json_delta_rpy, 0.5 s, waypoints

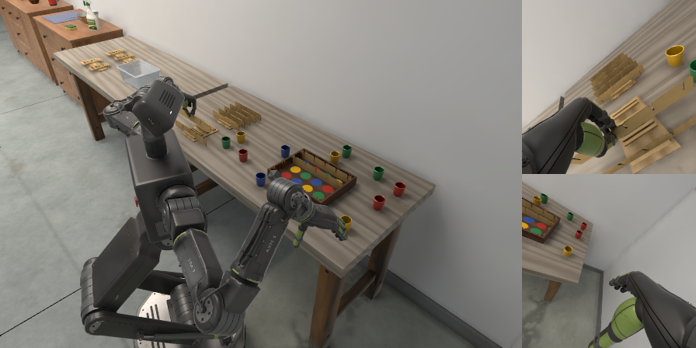R 347 -430 293, 0 0 -100, 100 0 0, 96, tips 15 -12 123, 21 106 124, 4 106 125, -13 107 122, -28 104 102. L 257 700 104, 0 0 -100, -94 -34 0, 0, tips 15 -39 124, 24 -52 125, 6 -51 126, -10 -41 57, -22 -41 51. Base. Camera -30 -977 1012, 29 73 -62, 93 -38 0

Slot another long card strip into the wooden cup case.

{"right": {"position": {"x": 0.8, "y": -0.5, "z": -0.5}, "rotation": {"roll": 0.0, "pitch": 0.1, "yaw": 0.0}}, "left": {"position": {"x": 12.9, "y": -21.4, "z": 0.0}, "rotation": {"roll": 0.0, "pitch": -0.3, "yaw": 0.1}, "thumb": {"thumb_x": 1.2, "thumb_y": -14.8, "thumb_z": -5.7}, "index": {"index_x": -3.0, "index_y": 8.6, "index_z": -3.8}, "middle": {"middle_x": -0.4, "middle_y": 8.2, "middle_z": -4.2}, "ring": {"ring_x": 0.0, "ring_y": -0.9, "ring_z": -1.0}, "little": {"little_x": 0.0, "little_y": -0.9, "little_z": -0.9}}, "base": {"forward": 0.1, "left": 0.3, "turn_left": 0.0}}
